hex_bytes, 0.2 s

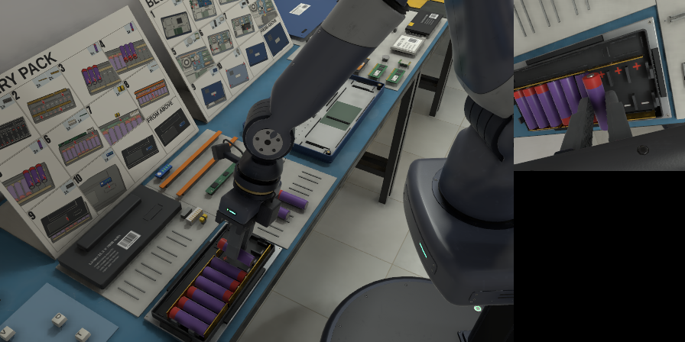R -39 636 511, -23 96 -16, 50 26 83, 17. Camera 687, -1 68 74, 100 1 0

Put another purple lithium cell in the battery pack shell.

80581E841800800800FFF
